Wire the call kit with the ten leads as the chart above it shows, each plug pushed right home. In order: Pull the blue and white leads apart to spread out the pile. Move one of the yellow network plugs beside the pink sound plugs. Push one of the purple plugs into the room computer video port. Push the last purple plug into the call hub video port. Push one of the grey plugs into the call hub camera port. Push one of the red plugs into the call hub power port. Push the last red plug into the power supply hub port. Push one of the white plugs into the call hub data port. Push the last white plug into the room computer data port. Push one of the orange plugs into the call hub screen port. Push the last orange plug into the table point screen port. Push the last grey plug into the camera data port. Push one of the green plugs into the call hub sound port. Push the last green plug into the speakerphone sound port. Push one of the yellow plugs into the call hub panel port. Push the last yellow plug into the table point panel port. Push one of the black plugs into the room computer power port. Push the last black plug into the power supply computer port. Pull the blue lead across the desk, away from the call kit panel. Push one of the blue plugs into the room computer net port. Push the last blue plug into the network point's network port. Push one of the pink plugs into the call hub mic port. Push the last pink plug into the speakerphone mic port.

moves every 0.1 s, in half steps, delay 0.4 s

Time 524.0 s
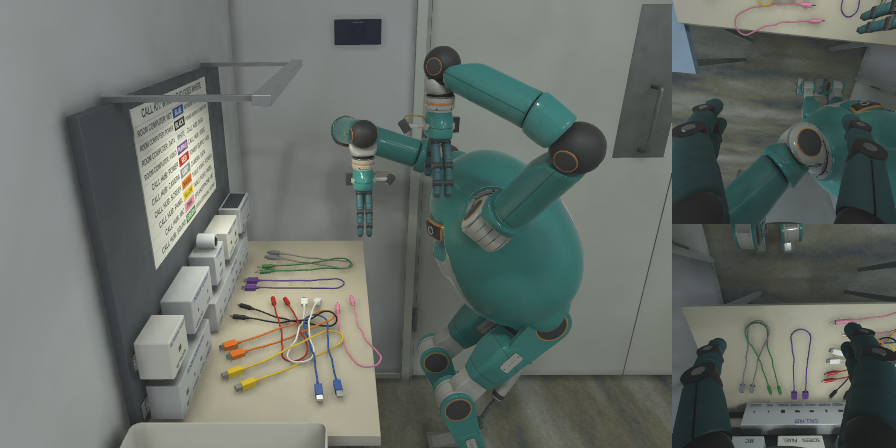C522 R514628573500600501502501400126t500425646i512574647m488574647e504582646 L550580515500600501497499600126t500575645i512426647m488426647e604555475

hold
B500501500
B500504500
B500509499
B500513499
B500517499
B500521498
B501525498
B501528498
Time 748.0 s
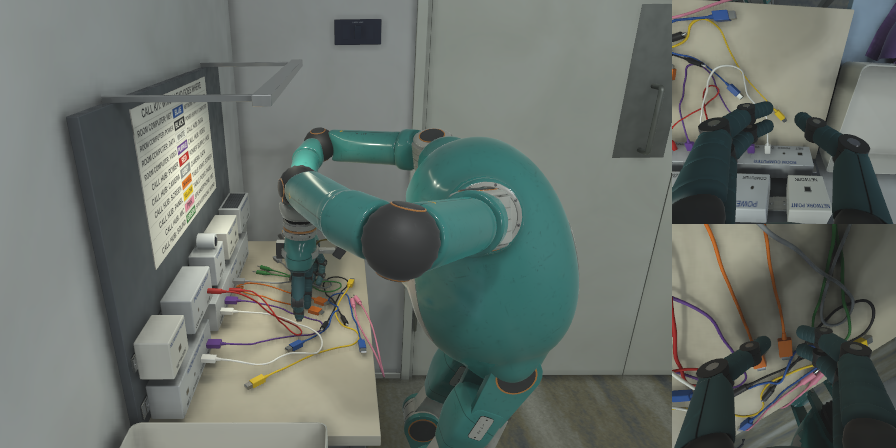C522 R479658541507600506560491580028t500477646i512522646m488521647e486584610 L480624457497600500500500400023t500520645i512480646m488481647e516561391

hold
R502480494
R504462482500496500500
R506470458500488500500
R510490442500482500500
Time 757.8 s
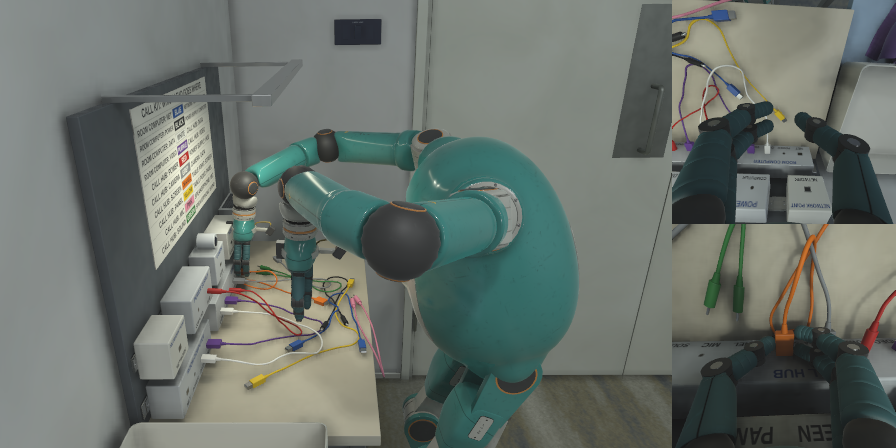C522 R433658564492600497504497400020t500482645i512520646m488518647e490586617 L480624457497600500500500400023t500520645i512480646m488481647e516561391

Rt500498501i500501501
Rt500498500
Rt500498501
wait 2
R528480498
R556460494500496500500
R564460487500478500500
R558476482500458498500
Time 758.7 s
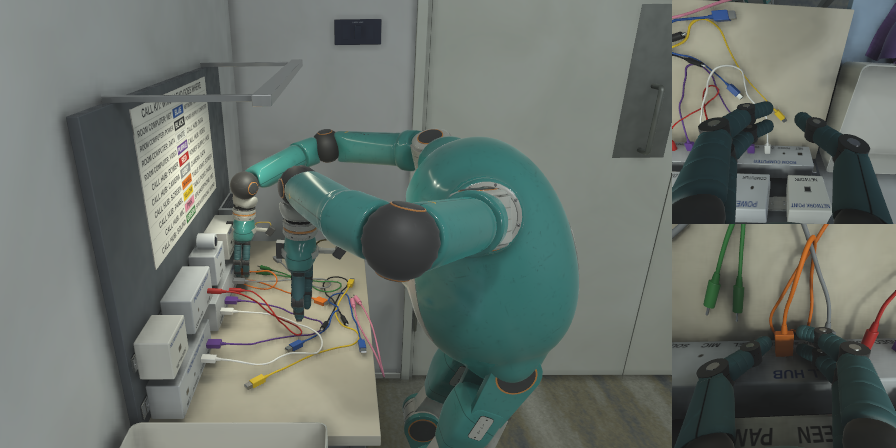C522 R433658564492600497504497400027t500477646i512521647m488521647e490587617 L480624457497600500500500400023t500520645i512480646m488481647e516561391

R550486478500442498500e506484510
R544490476502434498500
R542492476502430498500
R542496476502430498500
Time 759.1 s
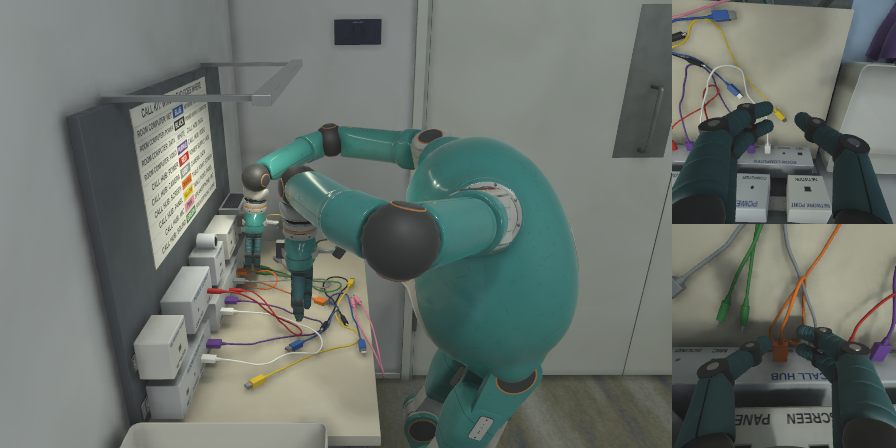C522 R443652563492600497511498401027t500477646i512521647m488521647e493583622 L480624457497600500500500400023t500520645i512480646m488481647e516561391

R542498476502432500500
R542500476502432500500
R542500476502430498500
R542500476502430498500e494496492
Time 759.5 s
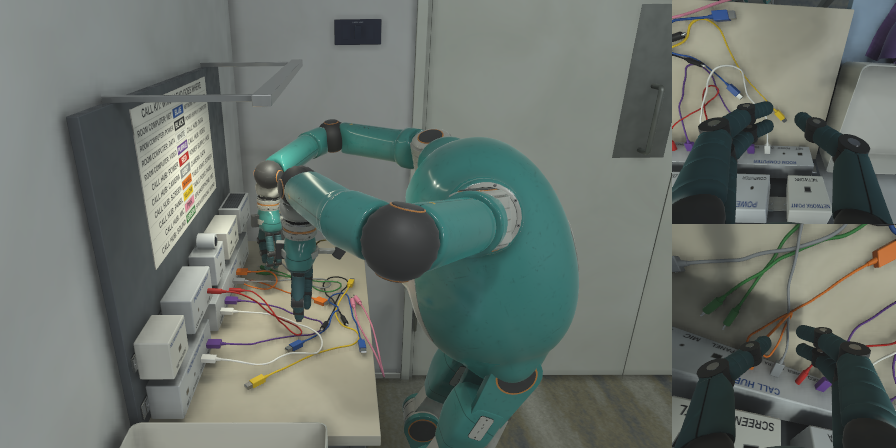C522 R453650557496600495555498416027t500477646i512521647m488521647e494581623 L480624457498600500500500400023t500520645i512480646m488481647e516561391

R542500476500430500500e494494490
R542500476500432500500
R542502476502432500500
R542502476502430502500
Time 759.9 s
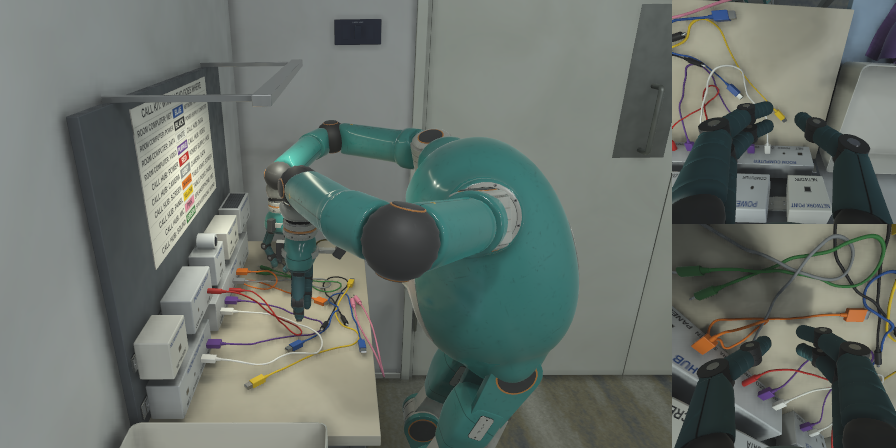C522 R462649552499600495589498454027t500477646i512521647m488521647e493581622 L480624457497600500500500400023t500520645i512480646m488481647e516561391

R542504476502430502500
R542506476500430502500
R542510476500432500500
R540516476500432500500e486504478
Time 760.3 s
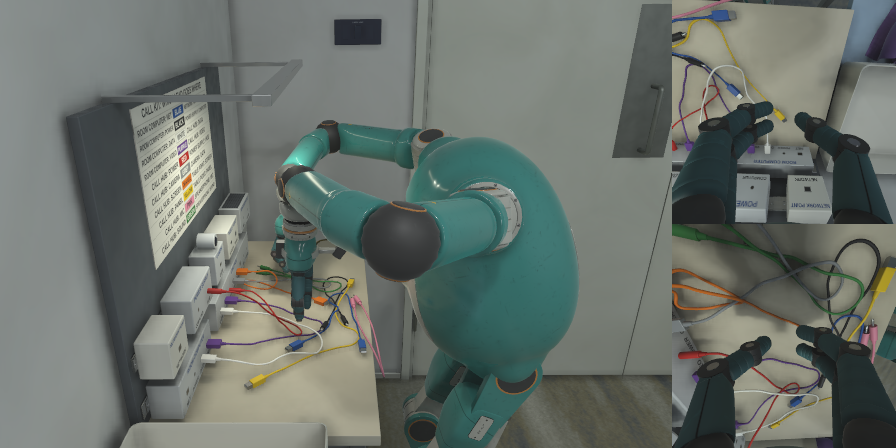C522 R471649547502600496600498504027t500477646i512521647m488521647e492581620 L480624457497600500500500400023t500520645i512480646m488481647e516561391

R532526482500432502500e488508478 Le502494502
R522532488500436502500
R512522494500460500500
R504510498500484500500
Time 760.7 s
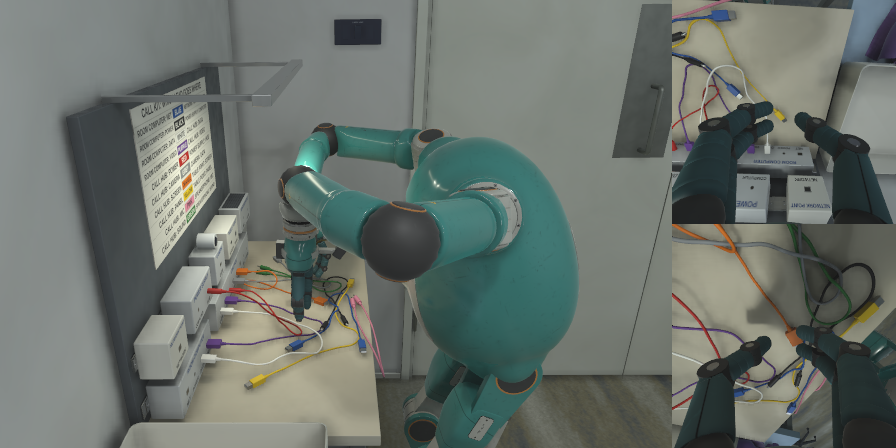C522 R480651542503600497584499554027t500477646i512521647m488521647e489582616 L480624457497600500500500400023t500520645i512480646m488481647e516561391

R500500500500498500500
hold
hold
hold
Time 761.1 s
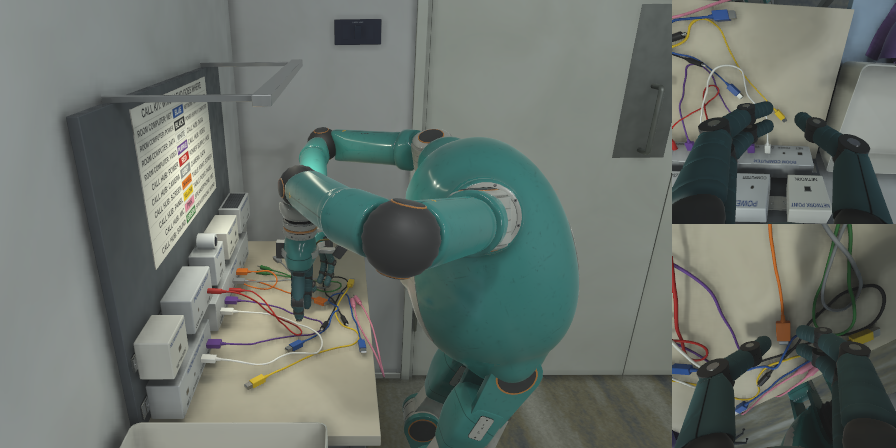C522 R485656539503600499555499584027t500477646i512521647m488521647e487585613 L480624457497600500500500400023t500520645i512480646m488481647e516561391

R490520504500506500500
R482538508500508500500
R488546508500506500500
R498540502
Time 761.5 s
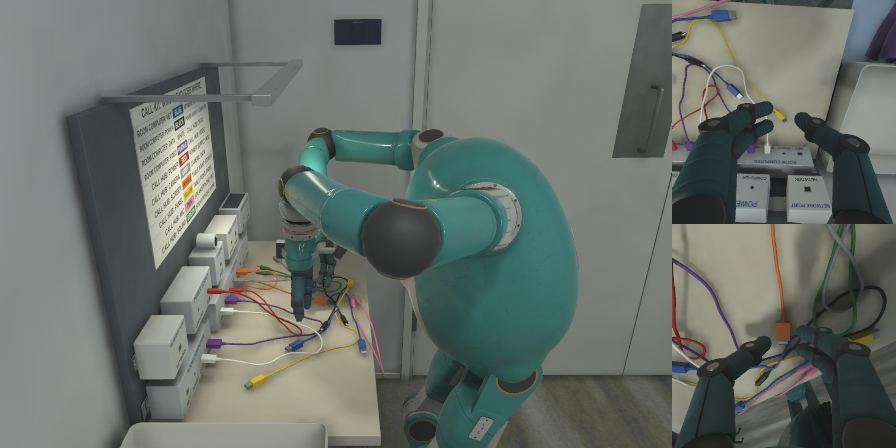C522 R485656539503600499554499584027t500477646i512521647m488521647e487585613 L480624457497600500500500400023t500520645i512480646m488481647e516561391

R506524494
R512510490
R514502492
R510504494
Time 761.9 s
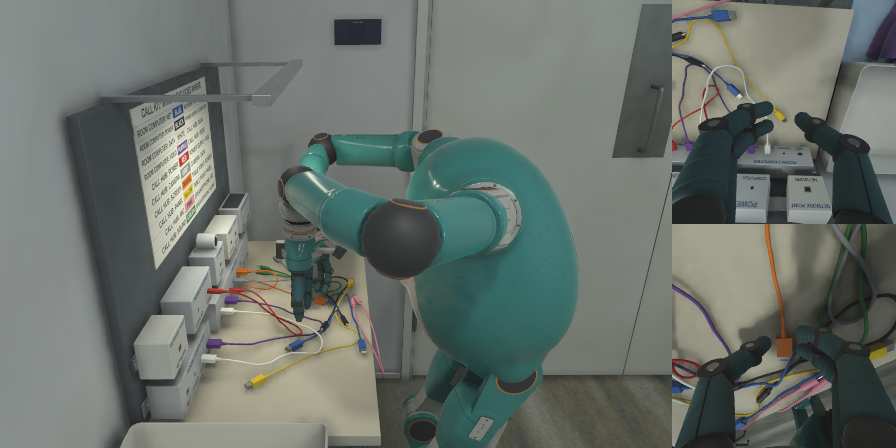C522 R483664540503600499557499582027t500477646i512521647m488521647e488588613 L480624457497600500500500400023t500520645i512480646m488481647e516561391

hold
Ri500501500m500501499
hold
hold
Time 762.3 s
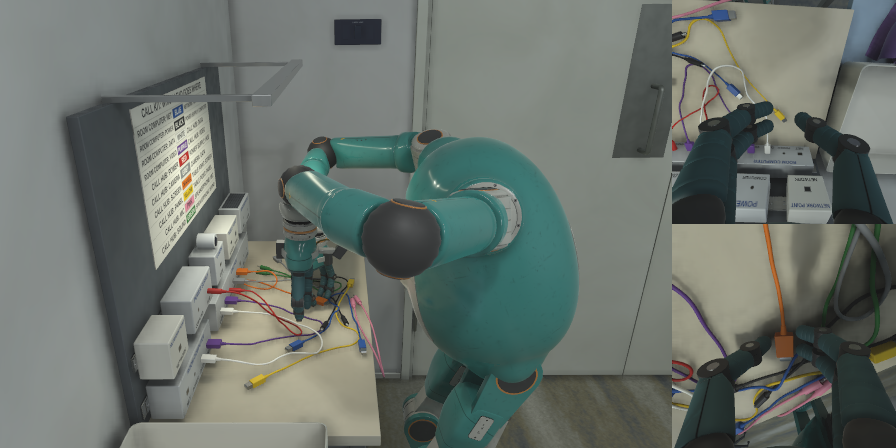C522 R485666538503600499557499582027t500477646i512521647m488521647e487591612 L480624457497600500500500400023t500520645i512480646m488481647e516561391

hold
Rt500505499i500497500m500497500
Rt500505500i500496501m500496501
Rt500505500i500496500
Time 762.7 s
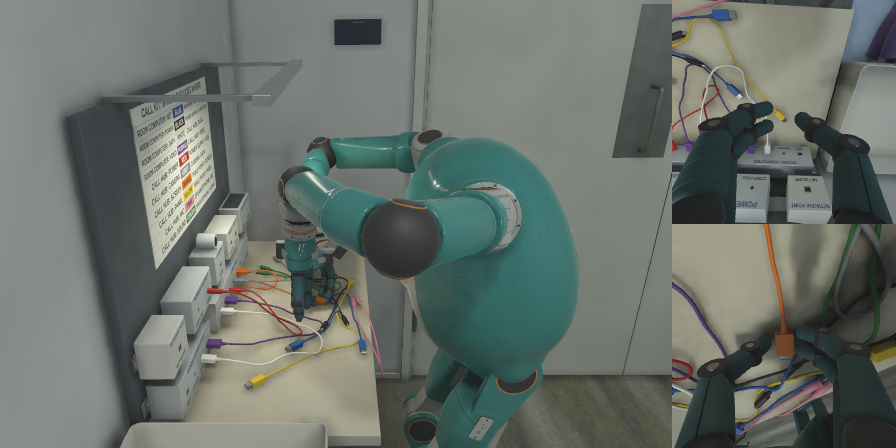C522 R485666538503600499557499582027t500478646i512521646m488522646e487591612 L480624457497600500500500400023t500520645i512480646m488481647e516561391

Rt500504500i500496500m500495500
Rt500505500i500495500m500494500
Rt500501500i500499500m500498500
Rt500515494i500489496m500488495
